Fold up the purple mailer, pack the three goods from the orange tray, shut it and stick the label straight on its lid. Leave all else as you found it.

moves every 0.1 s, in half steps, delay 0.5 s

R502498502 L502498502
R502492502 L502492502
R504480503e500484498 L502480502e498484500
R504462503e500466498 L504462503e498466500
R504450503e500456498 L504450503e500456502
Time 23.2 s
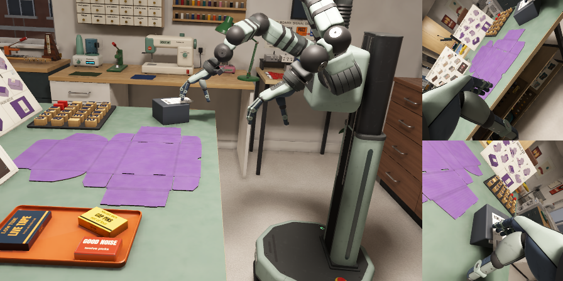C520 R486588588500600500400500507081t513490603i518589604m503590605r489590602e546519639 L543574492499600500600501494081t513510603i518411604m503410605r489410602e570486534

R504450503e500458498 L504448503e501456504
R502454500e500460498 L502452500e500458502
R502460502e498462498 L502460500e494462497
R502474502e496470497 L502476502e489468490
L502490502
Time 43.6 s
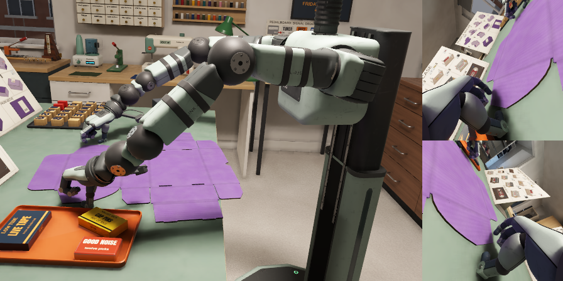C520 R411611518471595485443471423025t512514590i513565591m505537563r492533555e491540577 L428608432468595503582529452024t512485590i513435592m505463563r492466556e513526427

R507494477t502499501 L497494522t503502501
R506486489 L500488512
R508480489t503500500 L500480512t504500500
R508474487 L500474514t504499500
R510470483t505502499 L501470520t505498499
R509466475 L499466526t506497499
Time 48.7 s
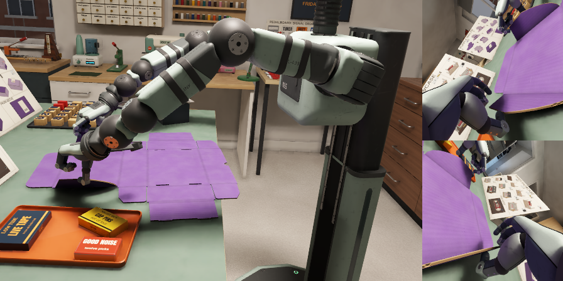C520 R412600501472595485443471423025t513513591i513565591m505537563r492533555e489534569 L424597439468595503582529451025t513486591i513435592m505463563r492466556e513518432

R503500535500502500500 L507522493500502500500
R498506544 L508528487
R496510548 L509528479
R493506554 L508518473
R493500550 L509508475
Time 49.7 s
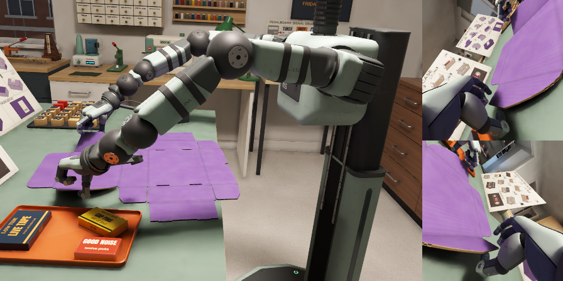C520 R410602514472595485442471424025t513514591i513565591m505537563r492533555e491534577 L425603434468595503582529450025t513487591i513435592m505463563r492466556e513524428

R514488518500502502500 L530462504498504500500t500501500i500499500
R523480535 L559430508496510499500t499504501i499496500
R530478546502498500500e516490545 L589432512490516499500t499508504i499492504
R530488546503494496500 L609462517486520496500t500510508i500492507
R528500546503490494500 L615480517484522496500t500511511i500489511
R528506544503486494500 L615486515484524496500t500510510i500489510
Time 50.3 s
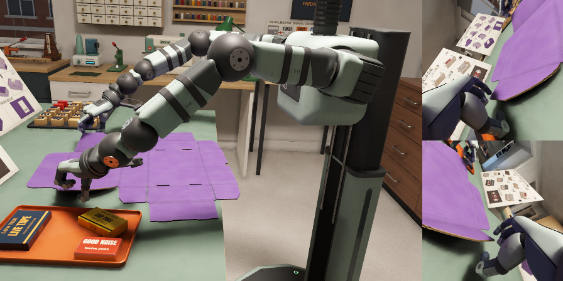C520 R410602516472595485442471424026t513513591i513565591m505537563r492533555e492533580 L426603433469595503582529450025t513487591i513435592m505463563r492466556e514521428

R531506542505486495500 L616490522482526498500t501510506i500491506
R530506544505486495500 L617498532482530500500t501510501i500494501
R530506544503486494500 L613510543481532506500t500507499i501495499
R530506544503486494500 L608520551481536509500
R530506544505486495500 L601526556480536513500
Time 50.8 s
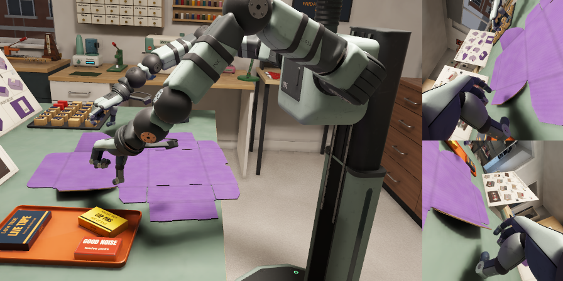C520 R417599528474596485445473421026t513513591i513565591m505537563r492533555e497531591 L451592436470595498573521435044t513499600i512422601m505463563r492466556e521498432

R530508544505486493500 L599532558480536513500
R531506542503486492500 L599534560480538513500e481526508
R527504540503486494500 L592530555482536514500e478532499
R519502525 L560518534488522511500
L525508511496510503500
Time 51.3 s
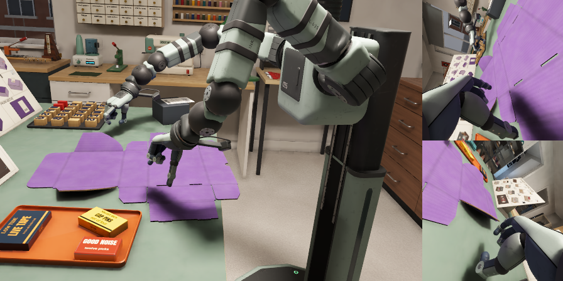C520 R425601539481597485455478414026t513513591i513565591m505537563r492533555e501529598 L480594446464593490551511415060t513510603i513411604m505463563r492466556e524491438

hold
L500500498
hold
hold
hold
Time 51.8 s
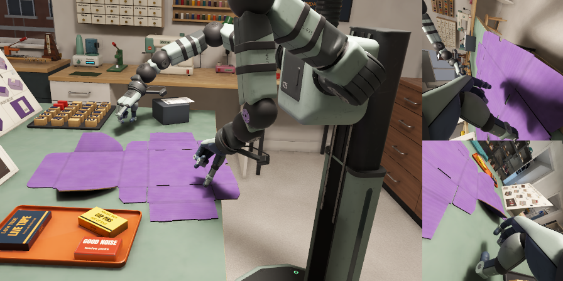C520 R431603549487598486463482409026t513513591i513565591m505537563r492533555e504528601 L499601458451586488527502404061t513510603i513411604m505463563r492466556e520497437

hold
Rt506505502i500505502m500500503r500500501
Rt528519502i501522505m499503519r500500511
Rt542536494i502538501m498534541r498514536
Rt539551481i508546490m498579530r495554543
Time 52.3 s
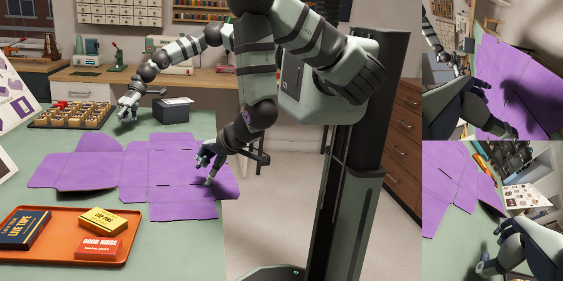C520 R431603549487598486463482409026t513513591i513565591m505537563r492533555e504528601 L499601458452587489526502403061t513510603i513411604m505463563r492466556e520497438

Rt516556470i506532488m499585507r494581521
Rt494545474i507517490r495577493
Rt487526485i504507494
Rt487512494i503504496m501509492r500515488
Rt494503500m501505495r500504495
Rt497501500
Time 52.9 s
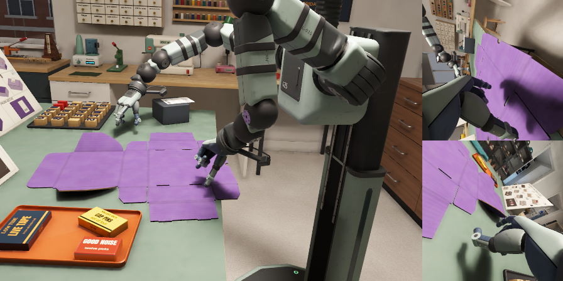C520 R431603549487598486463482409033t559551584i517608591m503585607r489559599e504528601 L499601458452587489526502403061t513510603i513411604m505463563r492466556e520497438

Rt500500501r500501499
Rm500501499
Rt499500500
hold
hold
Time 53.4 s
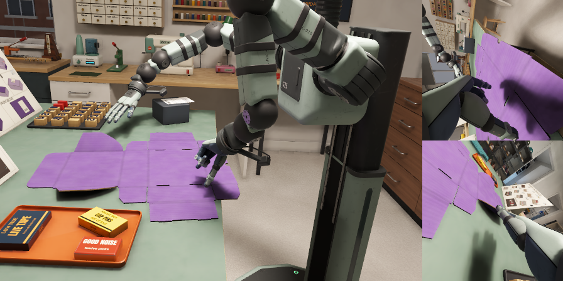C520 R431603549487598486463482409024t548587562i523620582m504628587r485621583e504528601 L499601458452587489526502403061t513510603i513411604m505463563r492466556e520497438

hold
hold
hold
hold
hold
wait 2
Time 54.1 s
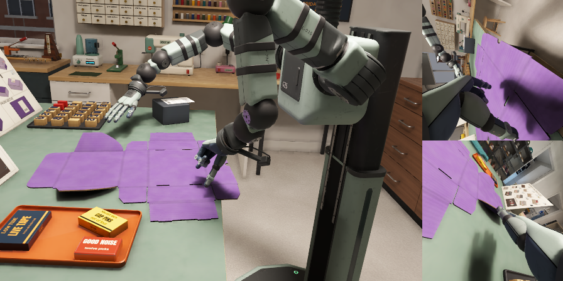C520 R431603549487598486463482409025t546587563i523621582m504629586r485621582e504528601 L499601458452587489526502403061t513510603i513411604m505463563r492466556e520497438

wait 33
R498512498500496500500 L503516496
R495526495500494500500 L503530492
R493534493500494500500 L503532494
R491532493500494500500 L503524496
R493530495500494500500 L504518499
R493530489502494500500 L504516499
R490530468502492502500
R487528444500488500500 L499512496t504499501
R487520430500486500500 Lt506499501
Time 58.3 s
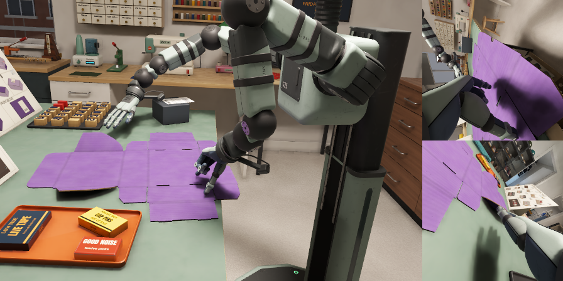C520 R429610548488598486467482407025t546587563i523621582m504629586r485621582e500532597 L499607457452587489526502403061t513510603i513411604m505463563r492466556e518503435

R491512428500486500500 Lt507498501
R498504427500486500500 Lt508498501
R504502426500488500500 Lt509497501i503501500
R506498426500490500500 Li503501501
R508490426500492502500i500501499 Lt510496502
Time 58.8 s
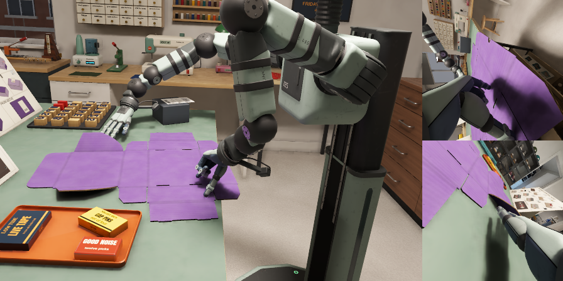C520 R426617538489598485475483405025t546587563i523621582m504629586r485621582e494539586 L500608458451587488526502403062t508512602i511411603m505463563r492466556e517504435

R503462432500490502500i501501499 Lt510495502i504502501
R498434441500486502500i502501498 Lt510494502
R512416453500486500500i503503496 L504512497t509492502i506502501
R537414465500486500500e504440517 Lt508490503
R562422476500486500500m501501498e513438540 Lt506489503i508502501
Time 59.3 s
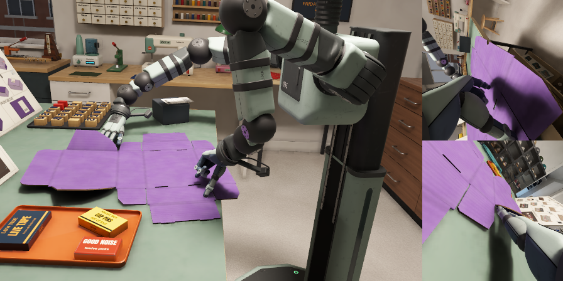C520 R426618520491598484485483403024t546587563i521619584m503628586r485621582e491541574 L499608458451586488526501404064t510513602i511410603m505463563r492466556e517504435

R579432486500484502500i507505495e519442551 Lt505489503i509502502
R591450496504484501500i510506494m500500499 Lt504489503i510503502
R600468503506484501500i511506494 Lt503490502i511505503
R604490506510486501500i512506494m500500501 Lt502491502i511507503
R602508508514490502500i513506493 Lt501493501i512508503
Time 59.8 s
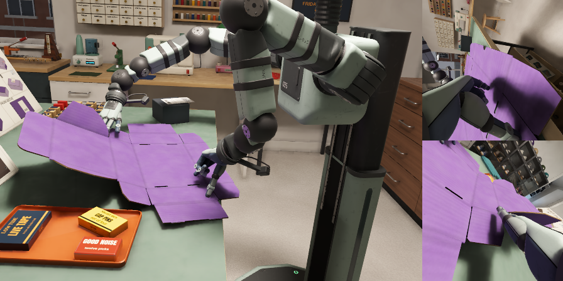C520 R430600510492598483493482402023t546587563i514616585m504629586r485621582e491528575 L499607457451586488527502404066t516516601i509410602m505463563r492466556e518504434

R600528507520492501500i515505493 Li512509503
R598546505522490499500t500501498i518504494m501499501 Li513509504
R591566496520488499500t500502498i521502497e495508495 Lt500498500i513508504
R568570493516490502500t500502497i521503495e489522490 Lt502498500i510509503
R541548493i519501497m501499501 L499520494492500497500t500496500i507509501
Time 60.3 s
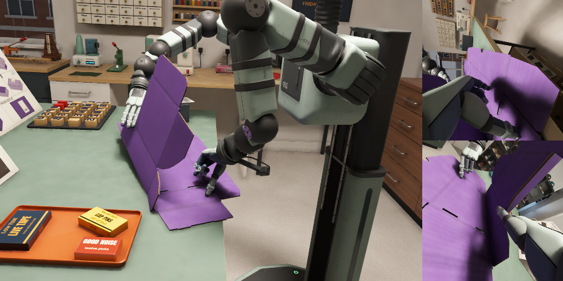C520 R452594514492599487499487401027t547586564i512620581m502630584r485621582e498517589 L499606458450586490527505404059t516509603i509413603m505463563r492466556e518504432

R521522495t494505497i517499498 Lt503497500i506507501
Rt492506496i517497502 Lt499497500i505506501
Rt491507496i518495503 Lt503499501
Rt489507497i519494504 Li504505501
Rt488507497i519493505 Lt503499501i503505501
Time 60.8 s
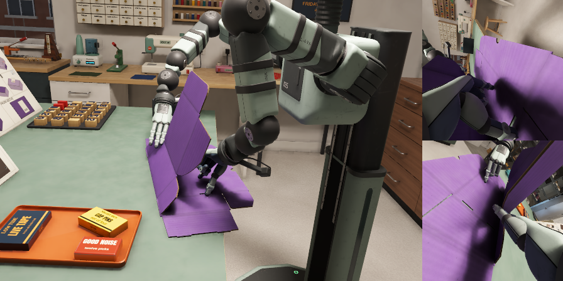C520 R468607517492600497500497400033t555582564i517626574m503629585r485621582e499520592 L500607458450586491526505403056t513509602i517418606m505463563r492466556e518505432

Rt484508498i520492506 Lt501498500i502505501
Rt484508497i521491506 Lt503498500i502504501
Rt485507497i520490508 Li501504501
Ri520487511 Lt503498501
R516502488508492499500t488505497i520486513 Lt504498501
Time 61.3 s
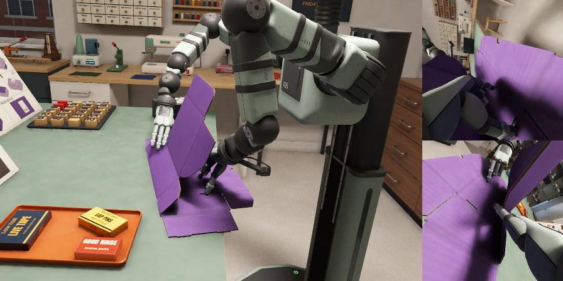C520 R468607517492600496500496400031t554584562i518627573m503629586r485621582e499520592 L500607459450586491526505403055t513508603i518419606m505463563r492466556e518504433

Rt488505496i521487513 Li501504501
R515502490i522486514 Lt505498500
Rt490505496 Lt506498500i500503500
Ri522484515 Lt505498500
Ri522483516 Li499502500
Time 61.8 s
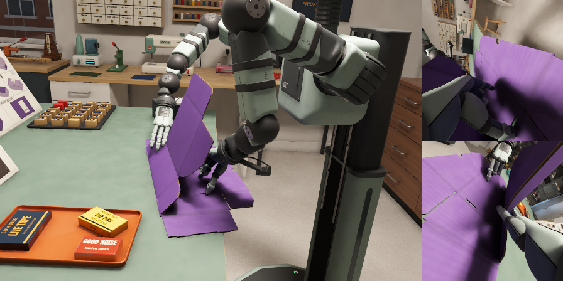C520 R468608517493600496500496400028t547587562i519626571m503629586r485621582e499520592 L500607459451587491525504403054t512508603i516419606m505463563r492466556e518504433

Rt491504496i522481517
Lt504497501
Ri520480517 Li501504501
Rt490505497i517480517
Ri514481515
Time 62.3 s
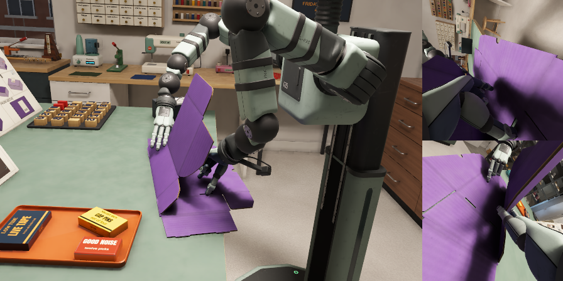C520 R468608517492600496500496400028t547587562i522627572m503629586r485621582e499520592 L500607458451587489525503403056t512509602i514418605m505463563r492466556e518504434

Rt494503498i512482513 Li503504501
Rt492503498i511483513
Rt497502499i510483513 Li504505501
Rt496502499i508483514
Ri507483514
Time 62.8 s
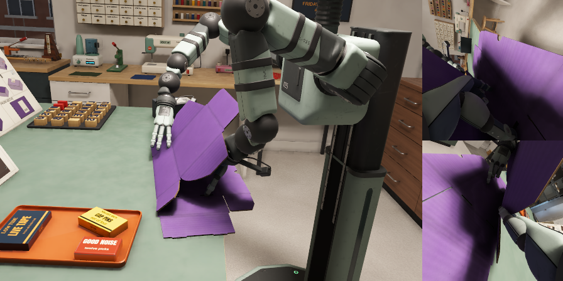C520 R468607515493600496501496400023t543589561i532622578m503629586r485621582e499520592 L500608458451586488526502403057t511510602i511417605m505463563r492466556e517504434

Rt496502499i506483515 Li504506502
Ri505482515
Rt497502498i504483515 Li504507502
Rt498501498i504484514
Rt498501498i503484513
Rt496502498i502483514 Li505507502
Rt497501498i502483514
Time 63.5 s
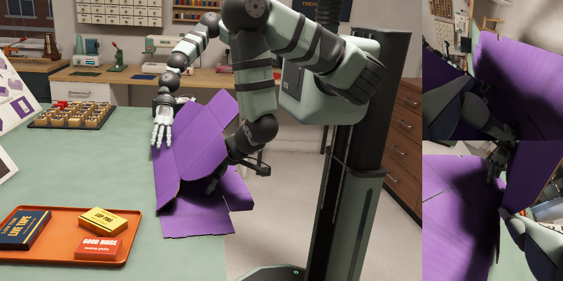C520 R468606515493600496501496400024t544589562i531621580m503629586r485621582e499520592 L500607458451586489526502403057t511510602i512418605m505463563r492466556e517504434

Rt498501498i502484513
Rt499501498i502484513
Rt500501498i501484513
R497500508t501501499i500484513 Li505506501
R474468517t501500499i500485513
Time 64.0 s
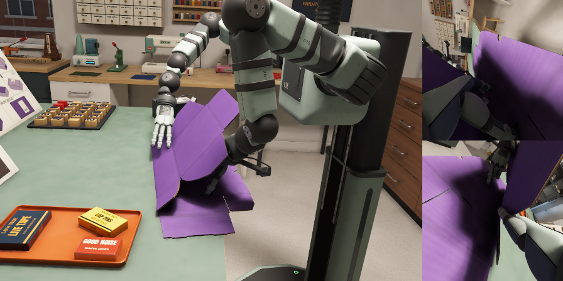C520 R469606515493600495502495400024t543588562i529620581m503629586r485621582e499520591 L500607458451586489526502403057t511510602i512418606m505463563r492466556e517504434

R448442527506498501500t500501499i499486512 Li505505501
R428436537498498500500t497502499i499490507
R423446548494502499500t500500501i500498501 Li505506502
R429456563496506497500t501499501i499506495
R441462579501510496500i497514490 Li505507502
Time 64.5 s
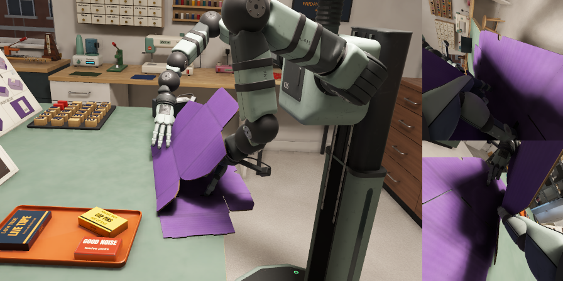C520 R467603516493600497503497400020t546588562i526613589m503629586r485621582e499518591 L500607458451586489526502404057t511510602i513418605m505463563r492466556e518504434

R454470591505514495500t501499501i497513490
R461474594507518493500i498508492 Li505506501
R463476596507518493500i499504495
R476478588507516493500 L497508496
R505486565504512497500e522498529 L491486493501502494500
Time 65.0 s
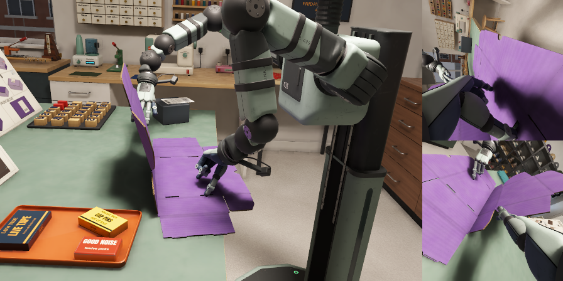C520 R449590531495600495499495400019t546588562i525611590m503629586r485621582e502513594 L500607458451586489526502404057t511510603i513418606m505463563r492466556e518504434

R534494545 L483466488501502490500
R548494537500504500500 L474452484504502486500t500501500i499499500
R544494530500504500500i500499500 L476456485504500484500t498503500i496491498
R526496516i500502497 L485476488t497503500i495489497
L495494493t498502500
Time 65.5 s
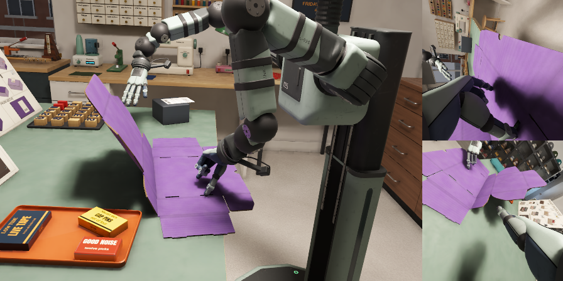C520 R443585554500600500485500401023t546587563i522618585m503629586r485621582e507511599 L499606457452587489526502403053t515508603i517420606m505463563r492466556e518502435

R501500496 Lt499501500
Li500498500
Li500499500
hold
L504500501
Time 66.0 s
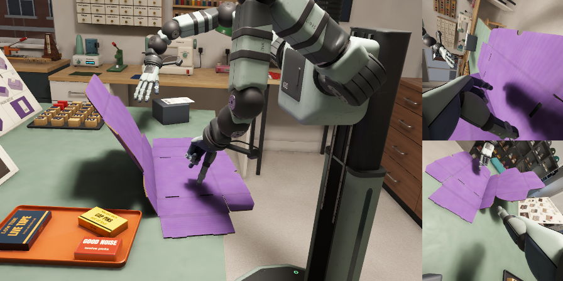C520 R450584560500600500482500402023t546587563i522617585m503629586r485621582e514511607 L494598455460591491526501403059t513510603i513413604m505463563r492466556e523492441

hold
hold
hold
hold
hold
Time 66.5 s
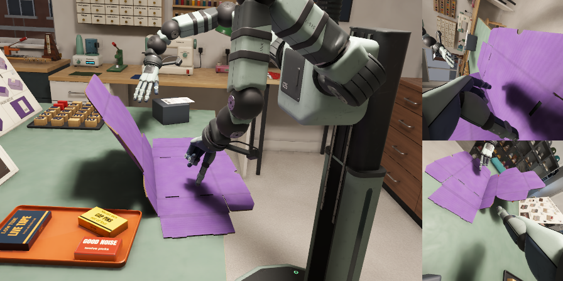C520 R450584560500600500483500402023t546587563i522618585m503629586r485621582e514510607 L494599455460591491526501403061t513511603i513411604m505463563r492466556e523492441

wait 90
R499500494 L506500497
R480512467498498502500 L520506487499500504500
R460524438494494501500 L536512475497498508500
R448530420492492501500 L545516466497496510500
R446530418492492503500 L545518466499496510500
R452532419490494503500 L545518468497496508500
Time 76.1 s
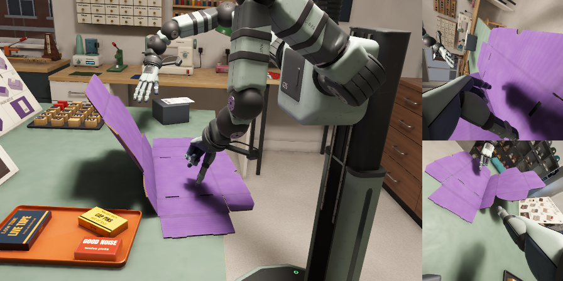C520 R450584560500600500483500402023t546587563i522618585m503629586r485621582e514511607 L494599454460591491526502403061t513511603i513411604m505463563r492466556e523492441

R459532418489494505500 L542516473497496508500e501534446
R469530415489492507500 L526514483
R476530410490492511500 L511514493
R484528407490494511500 L504514499
R490526406491494509500 L504512501
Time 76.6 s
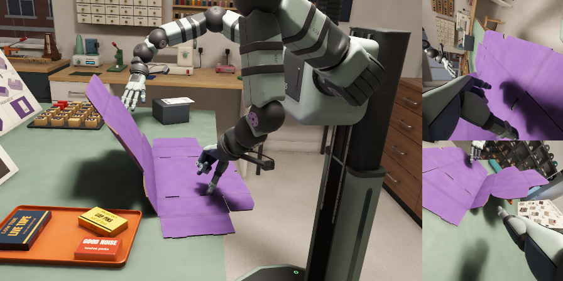C520 R438591543499600494488494401023t546587563i522618585m503629586r485621582e500518592 L503602448454588488528502404061t513511603i513411604m505463563r492466556e524498426

R505518406 L502512500
R517508403 L502512500
R525502402498500502500e490512456 L502512498
R526502409e492512457 L502514498
R518504444e494508471
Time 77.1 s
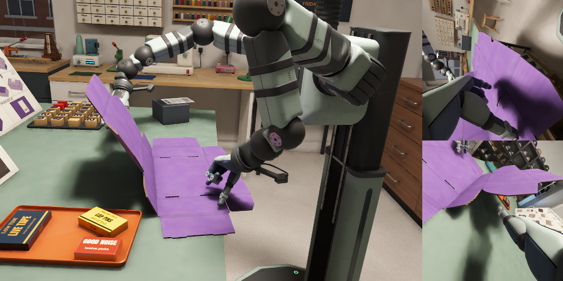C520 R430599520494599485495485401023t546587563i522618585m503629586r485621582e492528577 L507607445452587487529502404061t513511603i513411604m505463563r492466556e523504420

R505500476e498502488 Lt505498501
Re498506498 Li503500501
L501510496t506495502
R502500500 Lt506494503i504500501
R506496501 Lt507493503
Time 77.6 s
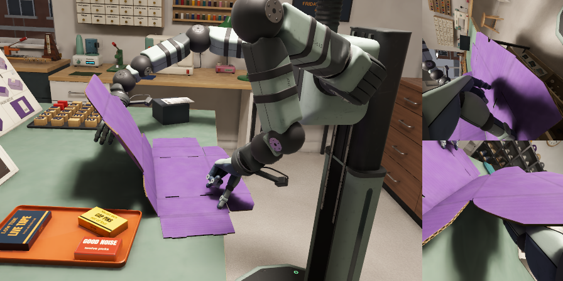C520 R434601496492598483496482402023t546587563i522618585m503629586r485621582e489530566 L507608445452587486530501404063t509513602i511411603m505463563r492466556e522506420

R533476498502496502500 Li504500501
R563456496502490502500 Lt508493503i505501501
R583452501506488501500 Lt508492503
R590464506508488499500 Li506501501
R591486514510490501500 Lt508491503
